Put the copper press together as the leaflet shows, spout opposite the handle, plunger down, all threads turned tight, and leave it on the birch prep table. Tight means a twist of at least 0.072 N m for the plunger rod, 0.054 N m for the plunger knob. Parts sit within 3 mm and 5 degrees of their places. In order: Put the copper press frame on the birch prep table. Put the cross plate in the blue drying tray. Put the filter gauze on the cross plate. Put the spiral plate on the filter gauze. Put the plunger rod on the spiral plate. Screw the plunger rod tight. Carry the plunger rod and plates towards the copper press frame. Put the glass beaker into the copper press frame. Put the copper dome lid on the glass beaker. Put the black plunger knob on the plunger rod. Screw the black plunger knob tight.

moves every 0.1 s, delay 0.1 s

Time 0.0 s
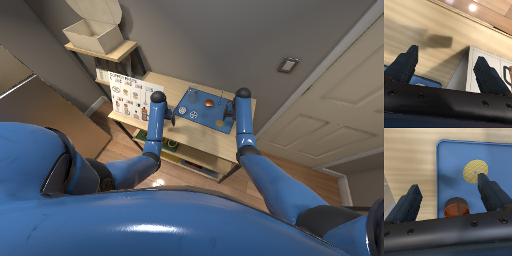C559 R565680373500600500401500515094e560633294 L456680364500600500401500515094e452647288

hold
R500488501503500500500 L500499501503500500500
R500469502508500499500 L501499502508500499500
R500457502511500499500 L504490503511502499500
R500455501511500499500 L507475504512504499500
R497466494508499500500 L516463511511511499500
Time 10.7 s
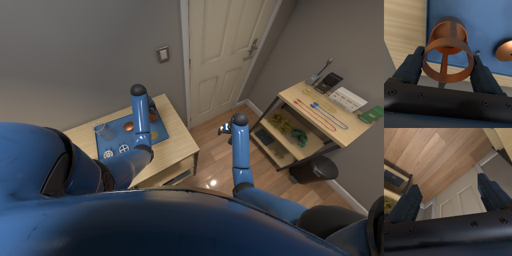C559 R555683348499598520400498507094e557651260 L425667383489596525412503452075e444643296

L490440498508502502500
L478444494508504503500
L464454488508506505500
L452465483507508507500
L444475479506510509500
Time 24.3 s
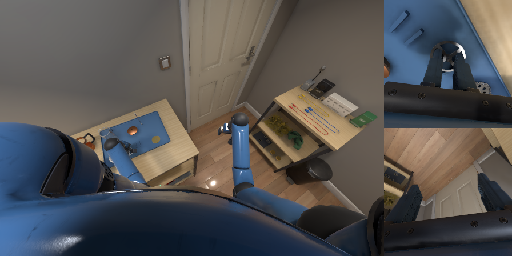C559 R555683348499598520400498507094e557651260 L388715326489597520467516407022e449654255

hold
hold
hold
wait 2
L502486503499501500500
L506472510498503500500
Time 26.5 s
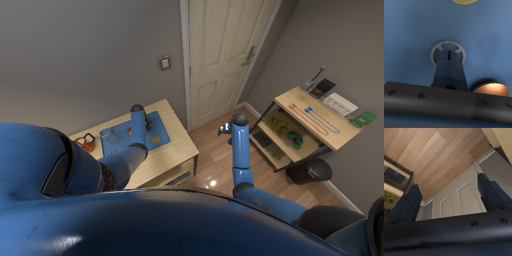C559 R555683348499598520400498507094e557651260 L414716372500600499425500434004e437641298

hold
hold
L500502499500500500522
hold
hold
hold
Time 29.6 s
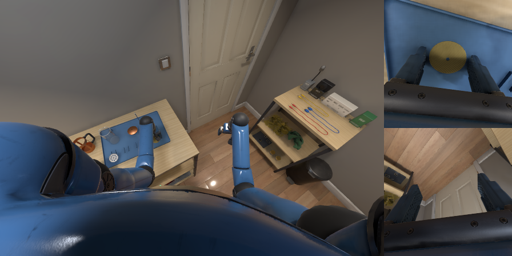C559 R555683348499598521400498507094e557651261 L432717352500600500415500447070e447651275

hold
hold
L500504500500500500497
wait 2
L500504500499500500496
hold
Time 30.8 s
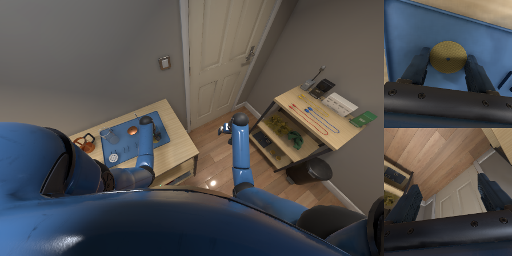C559 R555683348499598521400498507094e557651260 L432717352500600500415500448060e446651274

hold
hold
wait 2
L499503500505500503500
L499503500511500507500
L500504499513500508500
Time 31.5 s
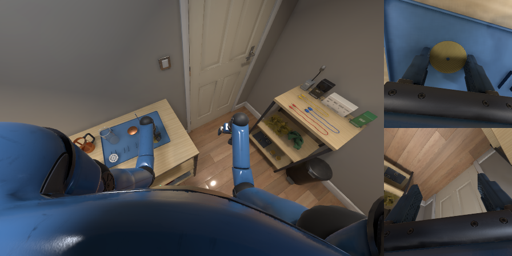C559 R555683348499598520400498507094e557651260 L432717352497600505415500448059e448652269

L500506498512500507500
L500506498502500502500
L500506498491500495500
L500505499486500492500
L500503499486500493500
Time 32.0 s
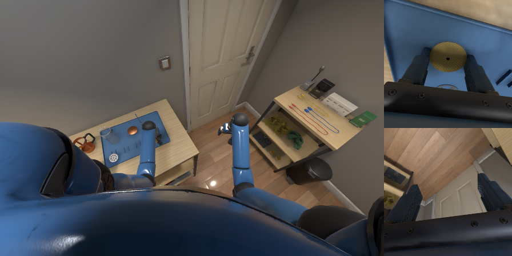C559 R555683348499598521400498507094e557651261 L432717353494599510415500448059e448652270

L500501499492500495500
L500498499
L500495498
L500492499
L497482503
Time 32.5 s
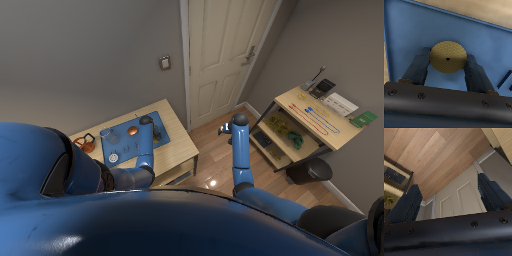C559 R555682348499598520400498507094e557651260 L432716352500600500415500447059e447651274

L493472509
L483470521
L475475531499500500500
L472484533
L474493531
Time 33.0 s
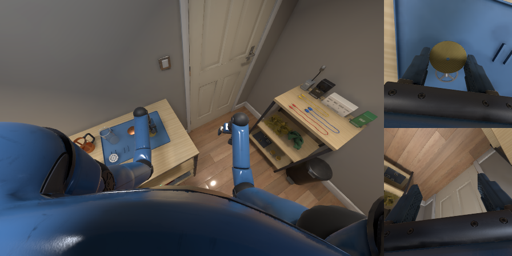C559 R555683348499598521400498507094e557651260 L423703362500600500415500448059e442647287

L479500525
L485505518
L492508509
L497508503
hold
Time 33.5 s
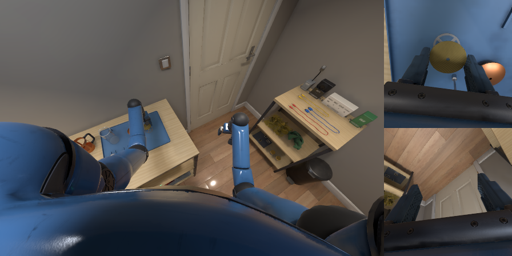C559 R555683348499598520400498507094e557651260 L414705372500600499415500447059e438642296

L500501500
hold
hold
L501512501
L502522501501500500500
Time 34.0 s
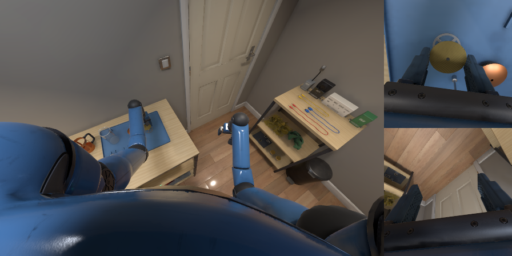C559 R555683348499598520400498507094e557651260 L414708372500600499415500447059e437642296

L502519501
L500511501
L500508500
L500508499
L500508500
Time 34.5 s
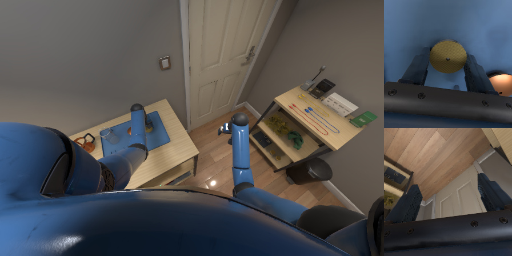C559 R555683348499598520400498507094e557651260 L415715372500600500415500447059e437641297

L500507500
L500504500
hold
hold
L500500499500500500509
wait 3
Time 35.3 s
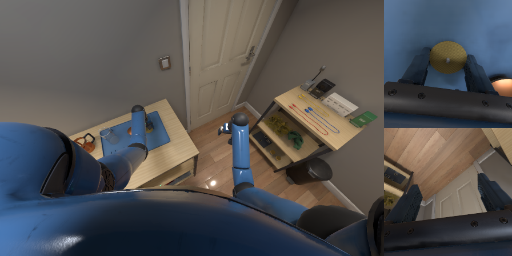C559 R555683348499598520400498507094e557651260 L415717372500600500415500447059e437641298

hold
hold
L500498500500500500503
L499486499
L495474495501502501500
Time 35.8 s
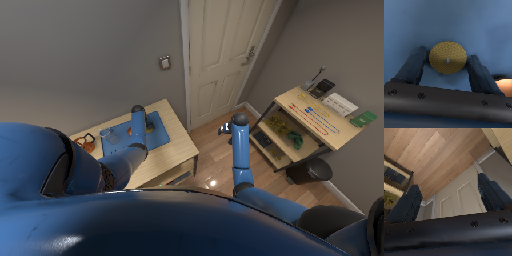C559 R555683348499598520400498507094e557651260 L415716372500600500415500447071e437641297

L484473482504505501500
L473478469506508501500
L465486461507510502500
L462492458507511502500
L461496457507512503500
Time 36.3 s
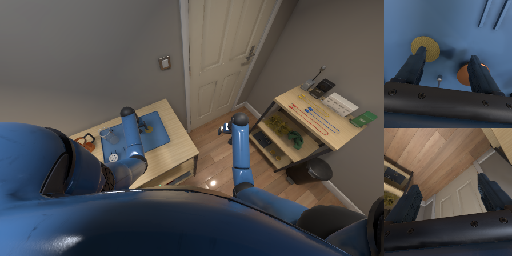C559 R555683348499598520400498507094e557651260 L402705358498599510409502459071e438649278

L461499458507512504500
L461501458507511504500
L462501458508511504500
L463502459508511505500
L464503460507510505500
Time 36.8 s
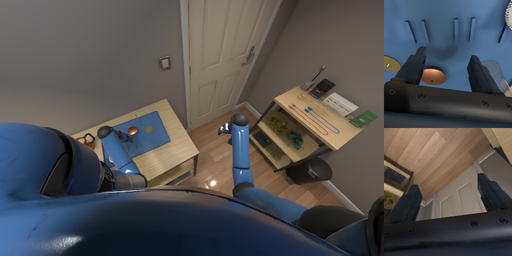C559 R555683348499598520400498507094e557651260 L382704334495597526402500481071e441653262

L468503465506509504500
L473503470505508504500
L479503477503506504500
L484502484502504503500
L492501492
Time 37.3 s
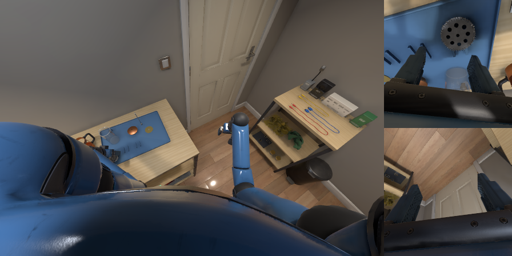C559 R555683348499598520400498507094e557651260 L367706318493593536400494496071e441653258

L498500497
hold
L500500500
L500502500501500501500
L500510501503500503500
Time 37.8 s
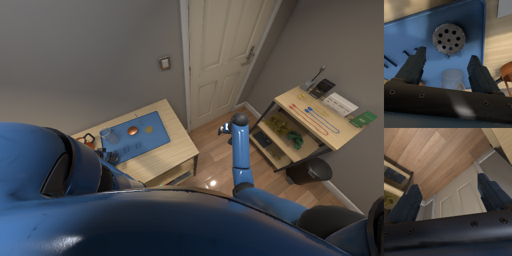C559 R555683348499598520400498507094e557651260 L366707316492593537400493496071e442653258

L501518501504500504500
L501518501503500503500
L500513502
L499506502
L500502500
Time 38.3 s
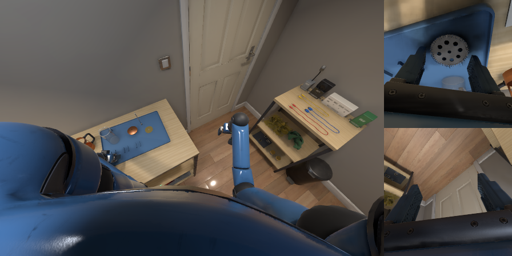C559 R555683348499598520400498507094e557651260 L366714317488591540401489496071e443653257

hold
hold
L500499500500500500497
hold
hold
hold
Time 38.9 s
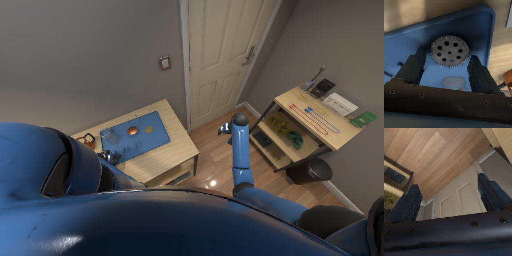C559 R555683348499598520400498507094e557651260 L366714317488591540401489496068e444653257

L500500500500500500497
hold
L500500500500500500497
hold
L500499500500500500497
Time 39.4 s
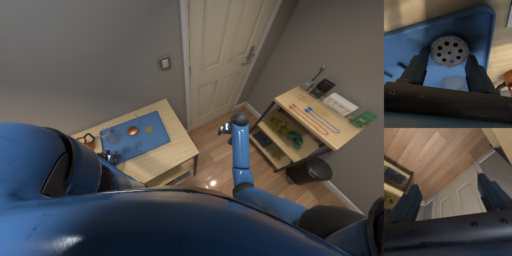C559 R555683348499598520400498507094e557651260 L366714317488591540401489496062e444653257

hold
L500500500500500500497
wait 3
L502485502500501501500
L506471506499502501500
L517470519497506500500
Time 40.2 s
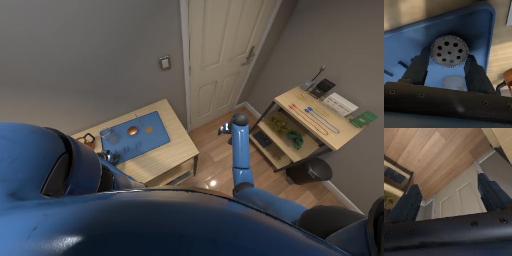C559 R555683348499598520400498507094e557651260 L367710318488591540401488497059e445653256

L530476532494511500500
L537483540493514500500
L539488544493515500500
L540492545493516500500
L540495544494516499500
